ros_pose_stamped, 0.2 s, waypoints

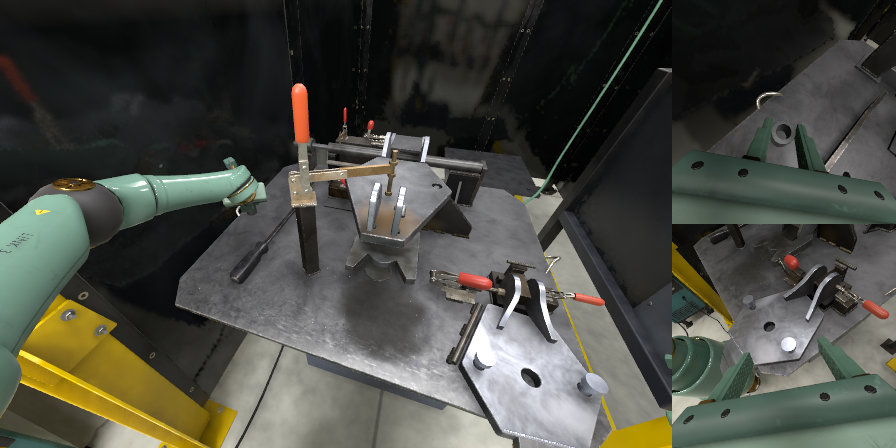R 432 -410 146, 32 66 -68, 90 -44 0, 90. L 710 476 90, 57 39 -73, 55 -83 -1, 31. Base. Head 17 41. Camera 174 25 565, 72 22 -66, 30 -95 0
right_pose: {position: {x: 0.4318, y: -0.4098, z: 0.1461}, orientation: {x: -0.779, y: -0.485, z: -0.338, w: 0.211}}
right_gripper: {position: 0.0900}
left_pose: {position: {x: 0.7101, y: 0.4757, z: 0.0900}, orientation: {x: -0.890, y: -0.266, z: -0.352, w: 0.113}}
left_gripper: {position: 0.0312}
base: {forward: 0.0000, left: 0.0000, turn_left: 0.000}
head: {pan: 0.301, tilt: 0.719}

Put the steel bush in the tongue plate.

right_pose: {position: {x: 0.4316, y: -0.4098, z: 0.1462}, orientation: {x: -0.779, y: -0.485, z: -0.338, w: 0.211}}
left_pose: {position: {x: 0.6726, y: 0.4505, z: 0.0987}, orientation: {x: -0.904, y: -0.245, z: -0.333, w: 0.109}}
left_gripper: {position: 0.0001}
base: {forward: 0.0000, left: 0.0001, turn_left: 0.000}
head: {pan: 0.299, tilt: 0.720}
